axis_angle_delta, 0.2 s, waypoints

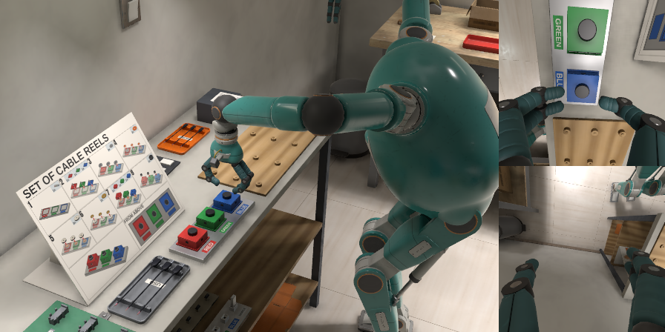R 335 -508 275, 0 0 -100, 0 100 0, 126, tips 0 -75 146, 12 74 147, -12 74 147. L 485 383 71, 0 1 -100, 98 -20 0, 46, tips 0 31 131, 12 -31 134, -12 -32 134. Base. Camera 58 1808 1058, 21 -82 -53, -97 -25 0

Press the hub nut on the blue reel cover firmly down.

right position: 0.0 0.0 0.0
left position: -1.4 -0.5 4.1; rotation: 0.79 0.59 -0.19 0.2; gripper: 5.9; thumb: 0.0 0.8 0.7; index: 0.0 -0.7 0.5; middle: 0.0 -0.5 0.5
base: 0.0 0.0 0.0
